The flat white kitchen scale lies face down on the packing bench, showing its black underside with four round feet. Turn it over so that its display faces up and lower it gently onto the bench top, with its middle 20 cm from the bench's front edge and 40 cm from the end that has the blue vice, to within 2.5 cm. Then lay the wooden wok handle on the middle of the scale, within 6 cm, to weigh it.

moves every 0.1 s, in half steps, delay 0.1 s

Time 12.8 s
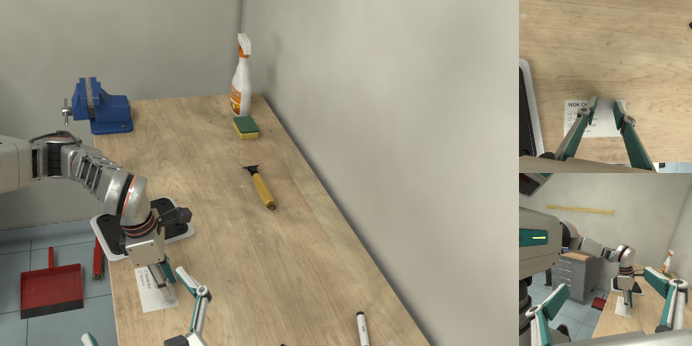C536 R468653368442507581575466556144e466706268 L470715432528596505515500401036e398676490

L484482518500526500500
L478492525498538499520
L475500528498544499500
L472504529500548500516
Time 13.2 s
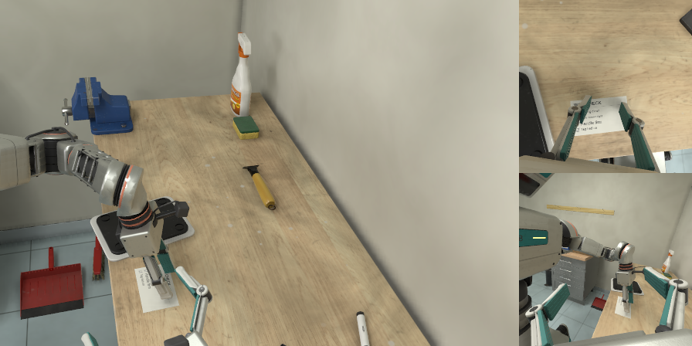C536 R468653368442507581575466556144e466706268 L468712434529596502506500400061e394676493

L472502529500548500500e446524519
L472504529500548500517
L472504529501548498500
L472504529501548498517
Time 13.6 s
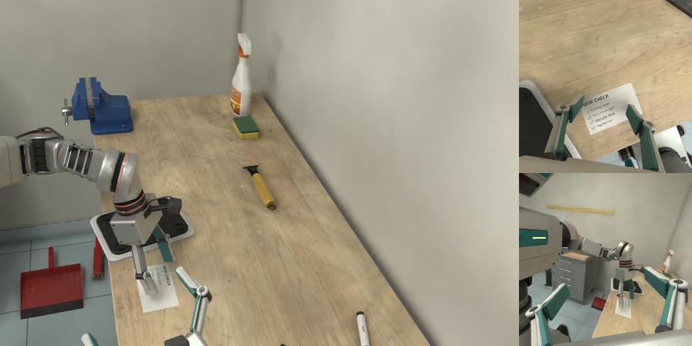C536 R468653368442507581575466556144e466706268 L463712439529595492475500403099e385680496

L472502529500548500500
L472502529500546500517
L472504529500548500500
L472504529500546500516
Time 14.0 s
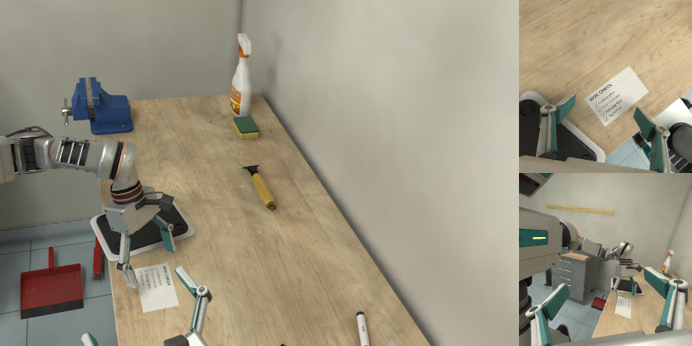C536 R468653368442507581575466556144e466706268 L458713444526595485449500414128e377681499

L475502528500544500500
L478502525500538500500
L483502516500528500500
L488502511500518500500
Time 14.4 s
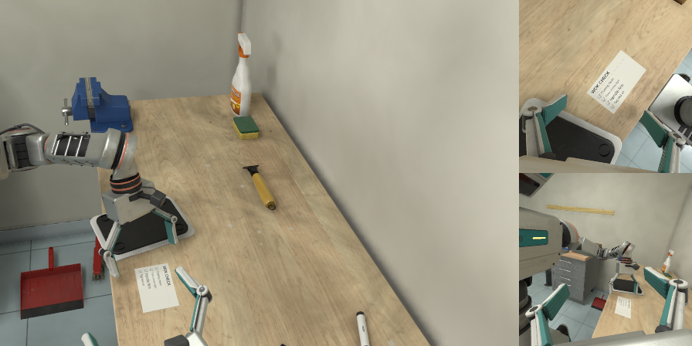C536 R468653369442507581575466556144e466706268 L454713449522595478429500430144e371682500

hold
L499500504500504500500
hold
hold
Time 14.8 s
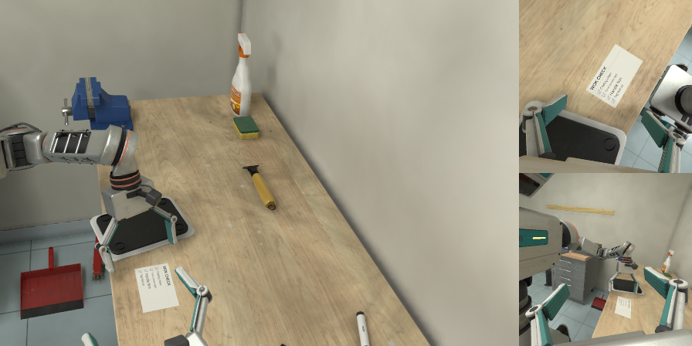C536 R468653369442507581575466556144e466706268 L452713450520595476424500436144e369681501

hold
L500504500
L500510500
L500522500
L500530500
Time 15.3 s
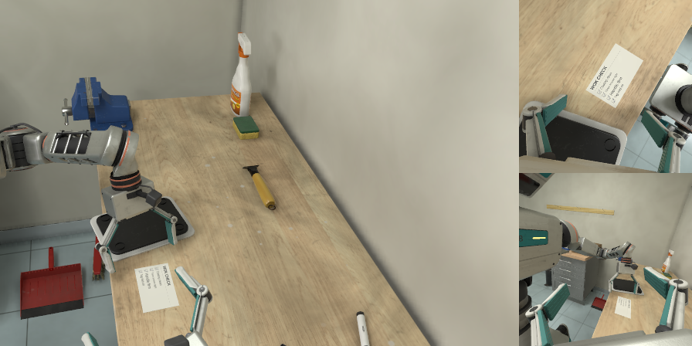C536 R468653368442507581575466556144e466706268 L452714450520595476423500436144e369682501

L500530508500498500500
L499522518500494500500
L499512531500490500500
L498506541500488500500
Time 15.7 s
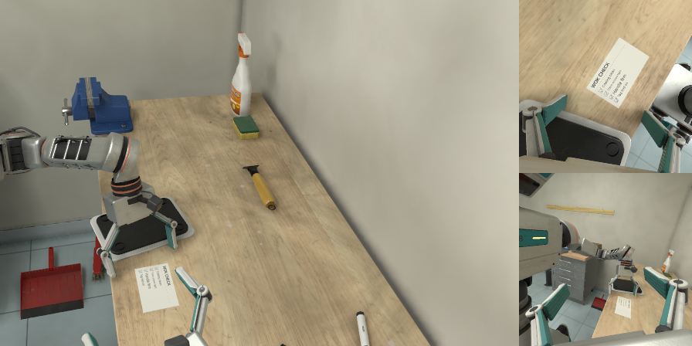C536 R468653368442507581575466556144e466706268 L452718452520595477424500435144e367684500

L497502551502484501500
L495502563502480501500
L496500568501478502500e468490509
L495500570499478502500
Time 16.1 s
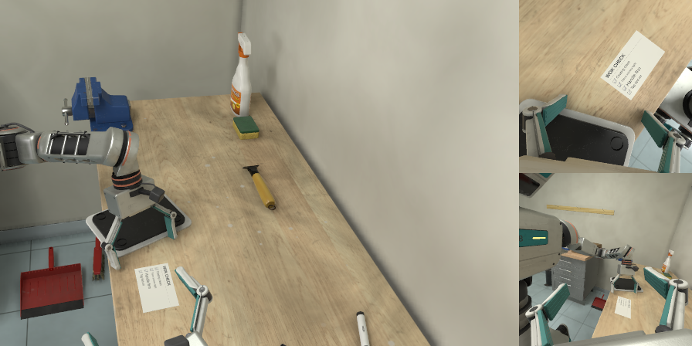C536 R468653368442507581575466556144e466706268 L452719461522595479431500428144e363683502

L493500569501478502500
L493502569502476501500
L492502569502476501500
L492500569500476500500
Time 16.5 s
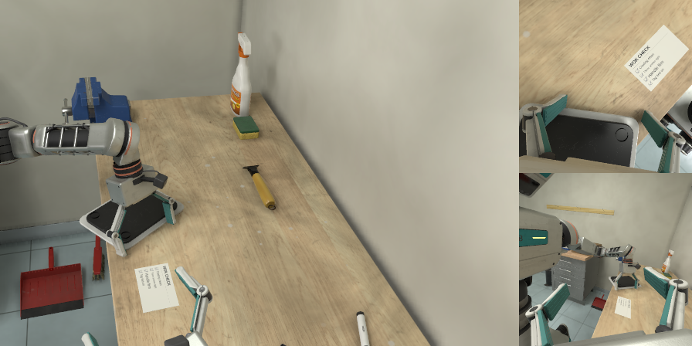C536 R468653368442507581575466556144e466706268 L451719472524596483441500420144e357680503

L489500570502476501500
L488500567501474502500
L485500569501474502500
L486500567499474502500
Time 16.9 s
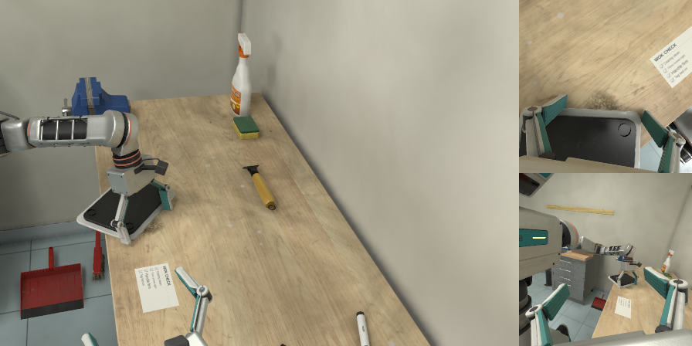C536 R468653368442507581575466556144e466706268 L449719483525596486453500412144e352677504

L484500566502476501500
L483500562502476501500
L485500550502482501500
L489500536500486500500
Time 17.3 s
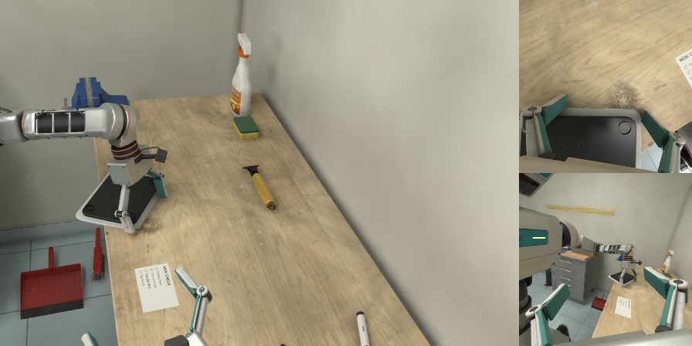C536 R468653368442507581575466556144e466706268 L447719494527596490466500406144e347674506

L494500519
L497500510
hold
hold
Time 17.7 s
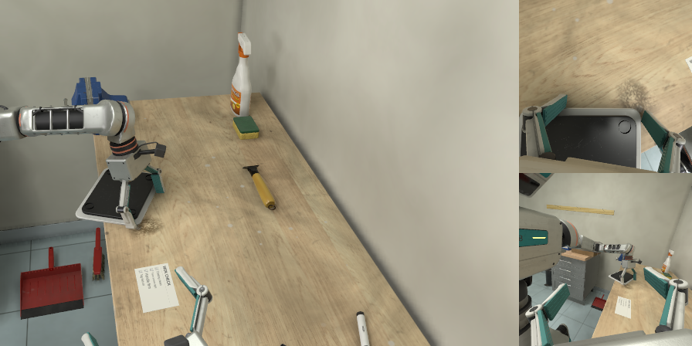C536 R468653368442507581575466556144e466706268 L445719498527596491470500405144e345672506

hold
L501500504502498501500
L501500511501492502500
L502500521499484502500
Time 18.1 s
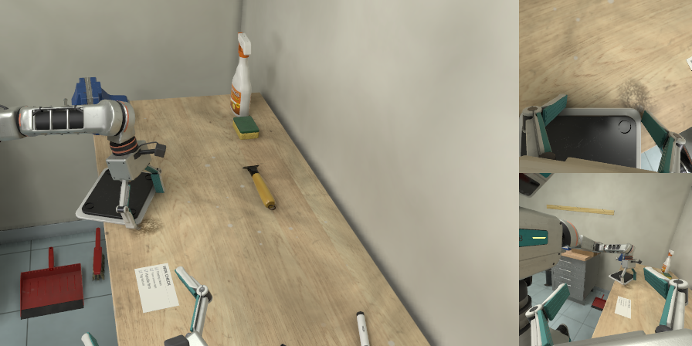C536 R468653368442507581575466556144e466706268 L445719498527596492471500404144e345672506

L501500532499476502500
L500500540500472500500
L499500544500470500500
L499500546500468500500
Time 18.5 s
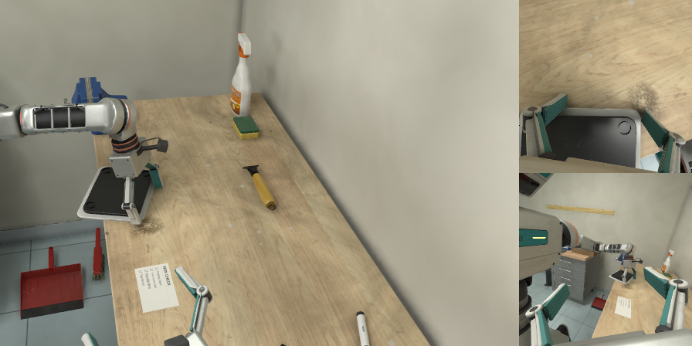C536 R468653368442507581575466556144e466706268 L446719503527596495483500401144e345671506

L498500547499466502500
L496500547501466502500
L494500546501468502500
L490500545502468501500
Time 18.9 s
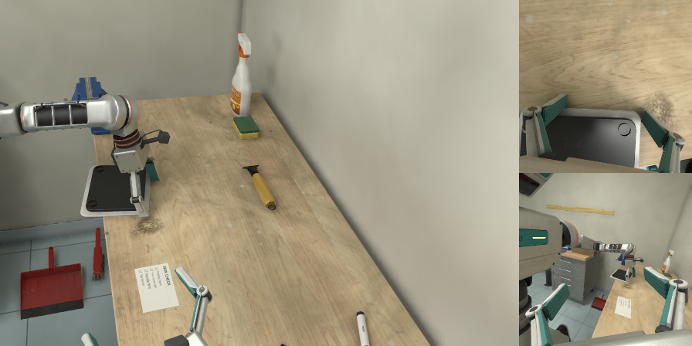C536 R468653368442507581575466556144e466706268 L445719511526596500503500400144e345670506

L489500543500470500500
L492500533500476500500
L495500524500484500500
L498500514
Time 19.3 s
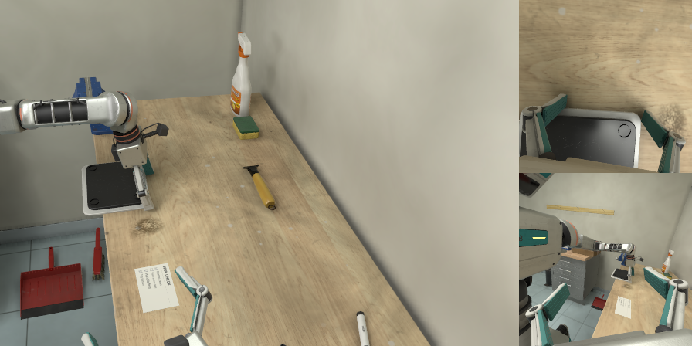C536 R468653368442507581575466556144e466706268 L444719517526597505519500402144e344669507

L498500508502496501500
hold
hold
hold
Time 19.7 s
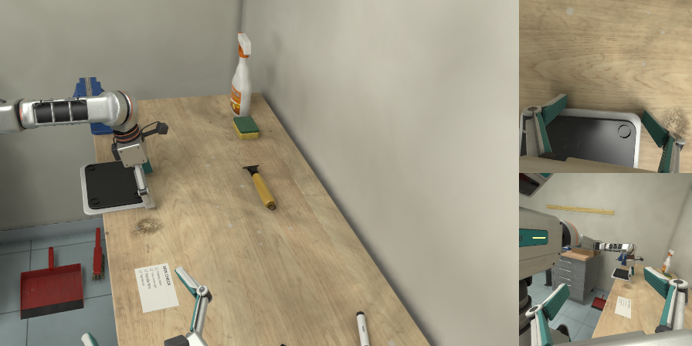C536 R468653368442507581575466556144e466706268 L443719519525597506522500402144e344668507

L501492498502502499500
L502480499505504497500
L507460498510506495500
L509442499516510495497
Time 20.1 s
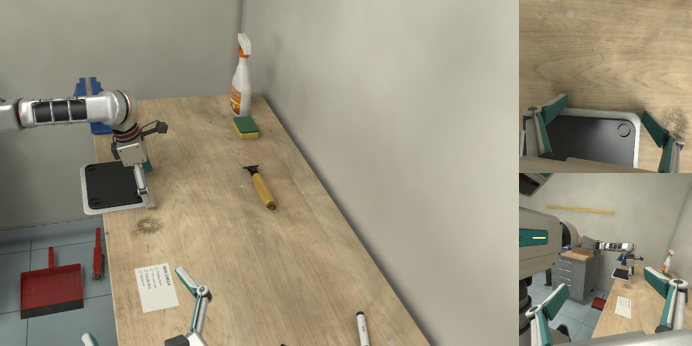C536 R468653369442507581575466556144e466706268 L443717519526596507521502402144e343668507

L508436502523512492500
L506438508528514490489
L501452517533514487500
L499464523538514486491
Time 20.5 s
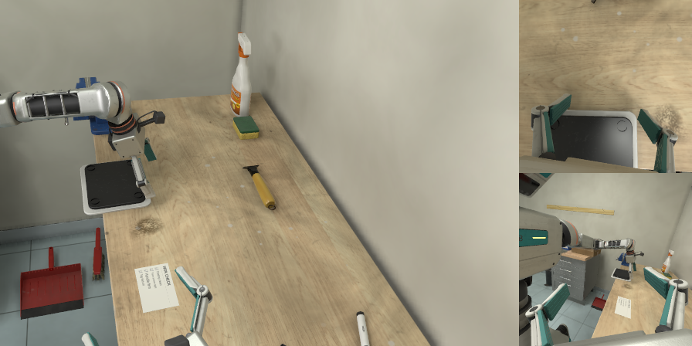C536 R468653368442507581575466556144e466706268 L445707519532593518514514402133e342665507

L496472526542514486500
L496476528544516486492
L496476528545516484500
L496476528545516484492
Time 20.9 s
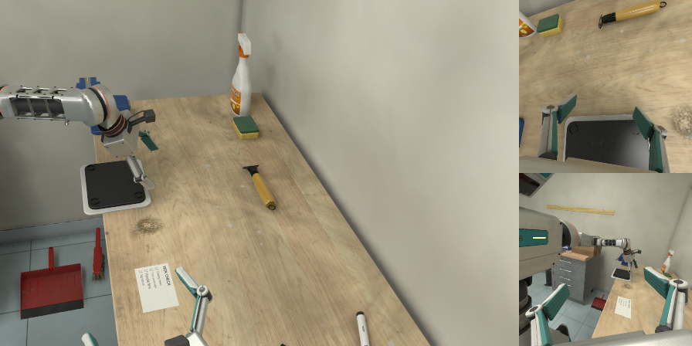C536 R468653368442507581575466556144e466706268 L444702524541584537508537407116e335659507

L496476528543514484500
L496476528542514486492
L496476528542516486500
L496476528544516486492
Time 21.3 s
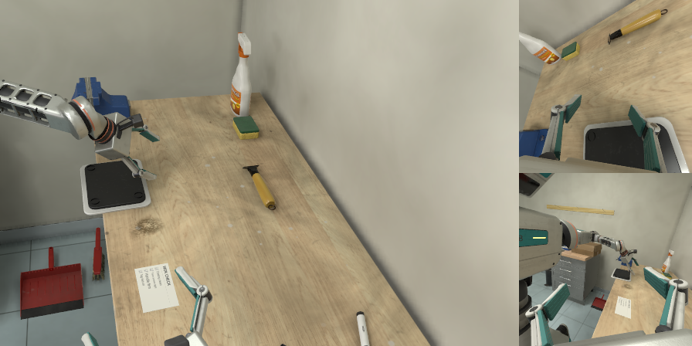C536 R468653368442507581575466556144e466706268 L443698529551568552505558419100e327647506

L494476527545516484500
L494476525545516484492
L494476525545516484500
L494476525544516486492
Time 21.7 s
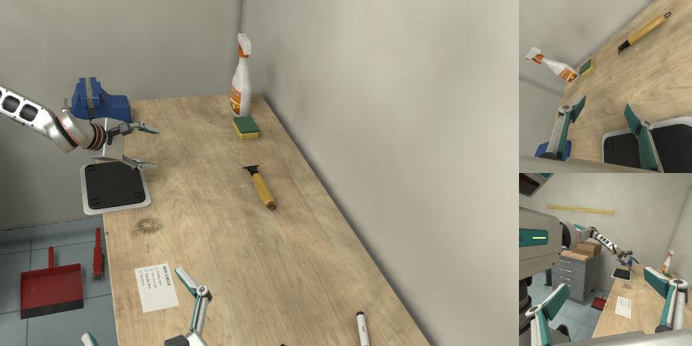C536 R468653368442507581575466556144e466706268 L442695533560551561504575434083e323637504

L489478524542516486500
L480482519540516487494
L466488508539518489500
L453496498536520490495
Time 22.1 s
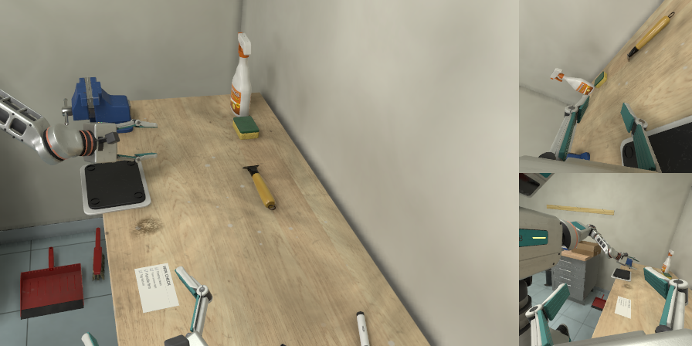C536 R468653369442507581575466556144e466706268 L440691537570528565505590456069e321633503

L435504486534522492500
L419514477529524494496
L403522468526524497500
L391528460525526499496
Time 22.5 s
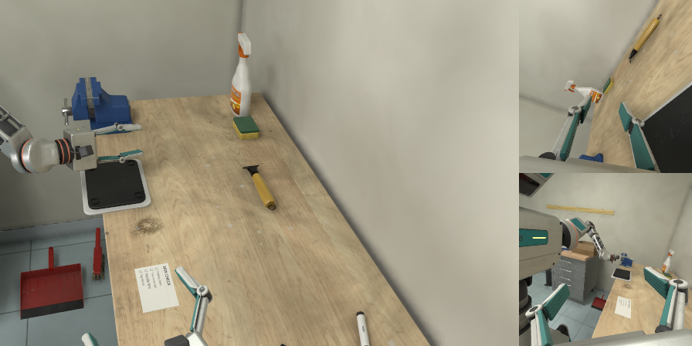C536 R468653369442507581575466556144e466706268 L429692535579513560505596473060e317626500

L382532455523526501500
L379534452523528501496
L377536452522528503500
L377538450522528503496
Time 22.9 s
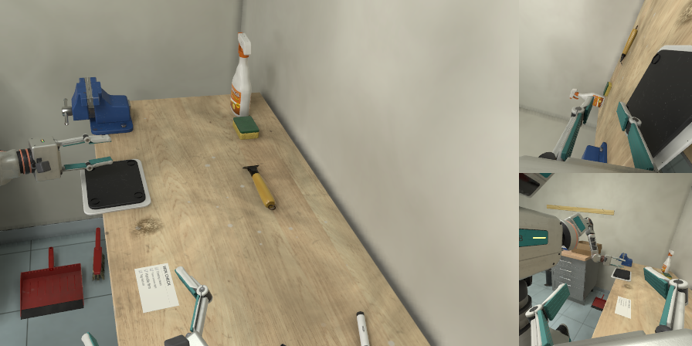C536 R468653368442507581575466556144e466706268 L409697527587506548501599485052e314618496

L386544448520526502500
L403552447519522500500
L438568443513516498500
L472582441509510497500
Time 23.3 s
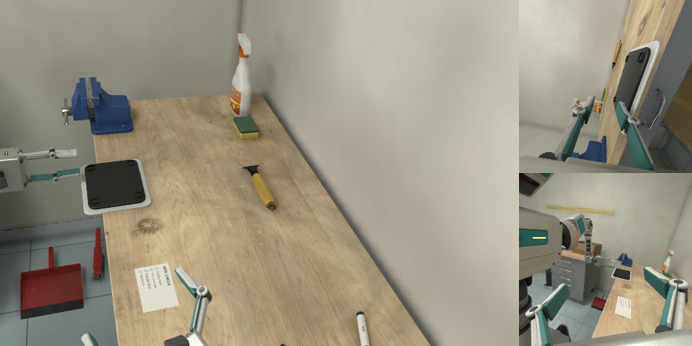C536 R468653368442507581575466556144e466706268 L390705519593503536499600497048e313619496

L497576449
L507560462
L506534479
hold
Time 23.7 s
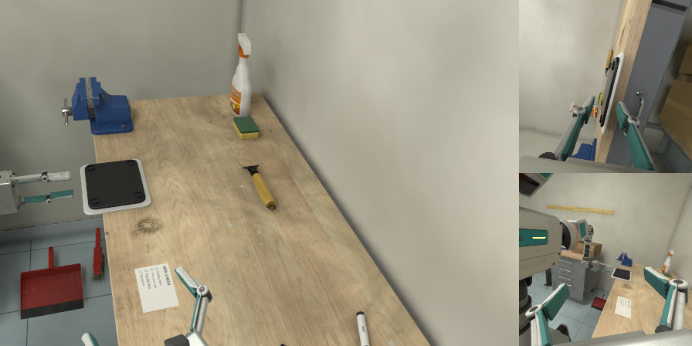C536 R468653369442507581575466556144e466706268 L389717510594500533500600500048e315633501

hold
hold
hold
L506500502
L513500504500500500493
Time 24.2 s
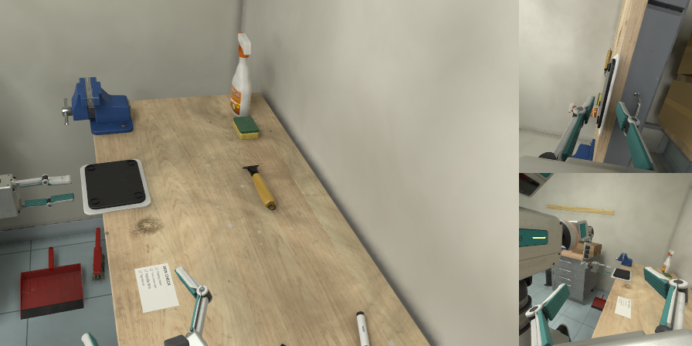C536 R468653368442507581575466556144e466706268 L389718510594500533500600500048e315635501

L527500508
L538500514500500500487
L545500516
L549500517500500500482
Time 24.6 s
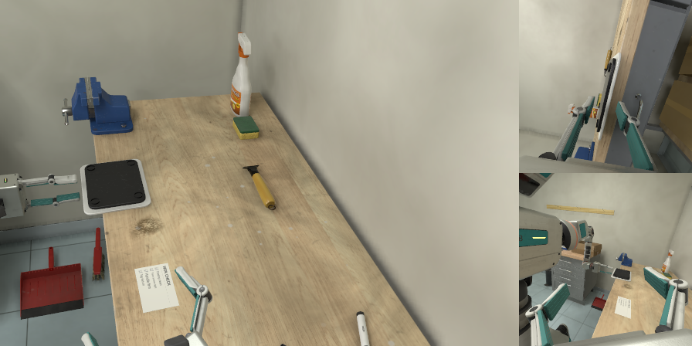C536 R468653368442507581575466556144e466706268 L393718511594500533500600500048e316636502

L545500516
L538500514
L527500508
L519500506
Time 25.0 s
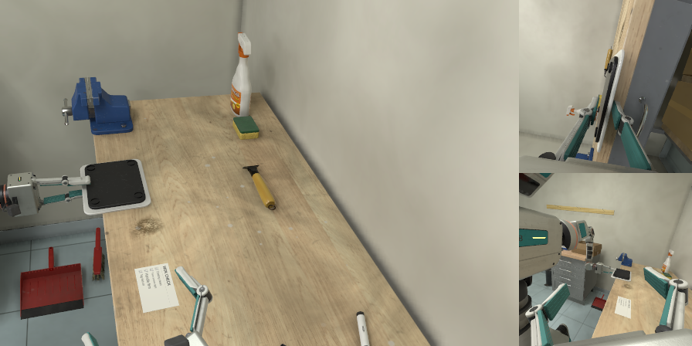C536 R468653369442507581575466556144e466706268 L401718514594500533500600500030e316637502

hold
hold
hold
L500500500500500500470
hold
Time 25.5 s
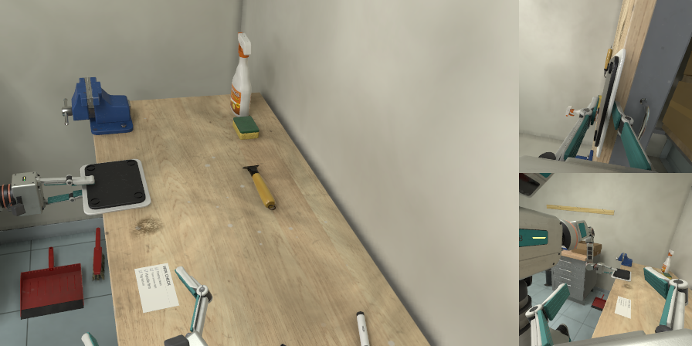C536 R468653369442507581575466556144e466706268 L402718515594500533500600500030e317638502

hold
hold
L500498500
hold
